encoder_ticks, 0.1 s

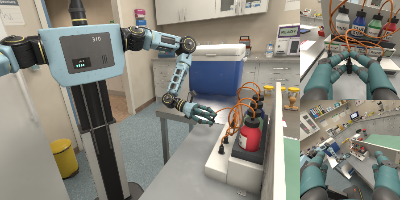R joints 72 48 -26 78 -52 91 -109, 507 -199 568, 7 96 -29, 89 -19 -41, 112, tips 19 -66 131, 19 66 131, -19 66 131, -19 -66 131. L joints 55 74 -123 117 -44 -84 -124, 416 397 107, 91 36 -21, 39 -91 15, 0, tips 19 6 131, 19 -9 130, -19 -13 130, -19 11 130. Torso joints 876. Base. Camera 875 -163 491, -81 45 -37, 52 85 -10
2869,2593,1751,2941,1454,3082,813,112,19,-66,131,19,66,131,-19,66,131,-19,-66,131,2675,2889,645,3380,1545,1095,637,0,19,6,131,19,-9,130,-19,-13,130,-19,11,130,876,0,0,2048

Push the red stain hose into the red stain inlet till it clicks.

2870,2592,1751,2939,1453,3083,813,112,19,-66,131,19,66,131,-19,66,131,-19,-66,131,2638,2872,658,3256,1415,1112,669,0,19,-34,93,19,41,70,-19,37,73,-19,-37,72,875,0,0,2048
